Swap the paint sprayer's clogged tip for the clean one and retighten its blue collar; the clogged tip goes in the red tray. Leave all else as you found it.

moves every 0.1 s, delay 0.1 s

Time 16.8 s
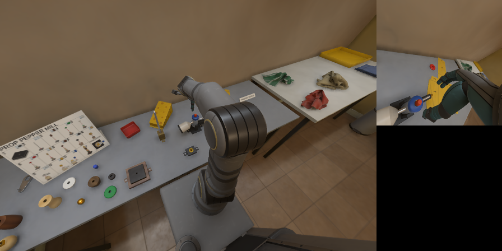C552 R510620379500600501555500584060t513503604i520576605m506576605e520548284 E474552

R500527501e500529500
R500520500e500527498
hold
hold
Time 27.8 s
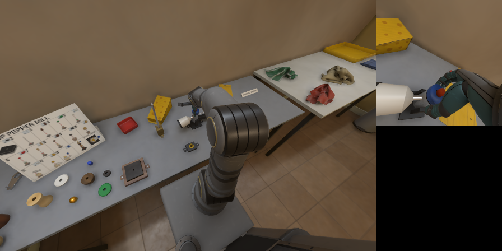C552 R512628378499600498528502596048t513509605i520570605m506569605e522544286 E474552

R501498503502568498500
R501498502502571498500
R501499501501572498500
R500500500501572499500
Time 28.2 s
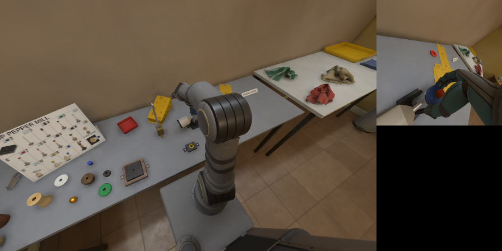C552 R513627379499600499584501554048t513509605i520570605m506569605e517548298 E474552

R500500499500572499500
R500500499500572499500
R500500499499572499500
R500500499499571499500
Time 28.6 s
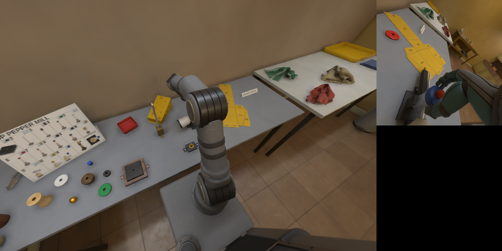C552 R508627379499600500597501477048t513509605i520570605m506569605e506557313 E474552

R500500500499571499500
R500500500499567500500
R500499500499558500500e512525526
R500499500499545500500
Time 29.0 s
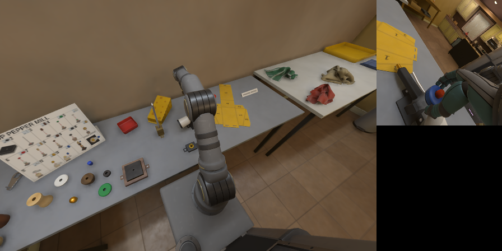C552 R508627378500600500554500416048t513509605i520570605m506569605e506567324 E474552

R500499500500528500500
hold
R501499500500505500500
hold
